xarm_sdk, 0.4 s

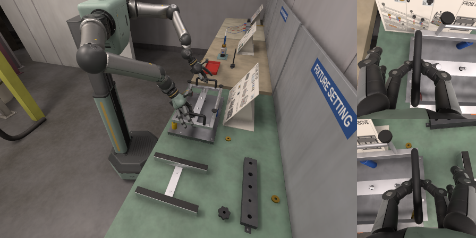R 546 -423 162, 61 -19 -77, -28 -96 1, 0, tips 0 -8 144, 23 77 145, 0 4 144, -23 77 145. L 663 -30 158, 61 -19 -76, -29 -96 1, 0, tips 0 9 144, 23 -78 145, 0 0 146, -23 -78 145. Base. Camera 505 -1154 772, -3 75 -66, 100 3 -2
right.set_servo_cartesian([545.8, -422.9, 161.9, 179.1, -39.9, -15.9])
right.set_gripper_position(0)
right.move_thumb(0.0, -7.7, 144.1)
right.move_index(23.0, 77.4, 144.9)
right.move_middle(0.0, 3.5, 143.9)
right.move_ring(-23.0, 77.3, 145.1)
left.set_servo_cartesian([663.1, -30.1, 157.7, 179.1, -40.1, -16.2])
left.set_gripper_position(0)
left.move_thumb(0.0, 8.6, 144.4)
left.move_index(23.0, -77.7, 145.4)
left.move_middle(0.0, -0.3, 145.6)
left.move_ring(-23.0, -77.8, 145.3)
base.move(0.0, 0.0, 0.0)

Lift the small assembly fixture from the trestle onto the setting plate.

right.set_servo_cartesian([543.4, -422.0, 161.5, 179.2, -39.8, -15.8])
right.move_thumb(0.0, 17.5, 128.9)
right.move_index(23.0, 77.5, 144.8)
right.move_middle(0.0, -28.0, 121.6)
right.move_ring(-23.0, 77.4, 145.0)
left.set_servo_cartesian([662.3, -28.4, 152.4, 179.1, -40.0, -16.2])
left.move_thumb(0.0, -17.4, 128.6)
left.move_index(23.0, -78.4, 145.0)
left.move_middle(0.0, 33.9, 119.2)
left.move_ring(-23.0, -78.0, 144.8)
base.move(-0.2, -0.1, 0.0)
